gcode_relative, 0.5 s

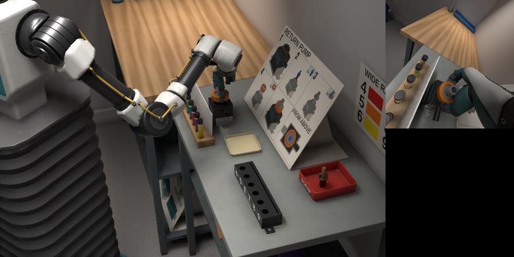R 513 -325 99, -1 0 -100, 75 66 0, 50, tips 14 15 124, 24 80 125, 6 79 125, -10 42 56, -22 42 51. Base. Camera -807 -1240 1098, 64 51 -58, 59 -81 -6

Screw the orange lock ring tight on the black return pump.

G91 G1 X-1.0 Y0.3 Z-1.3 A-0.2 B0.0 C-55.4 S34.9
M100 (thumb) -0.3 -9.5 4.1
M100 (index) 0.2 4.8 1.8
M100 (middle) -0.6 5.1 2.0
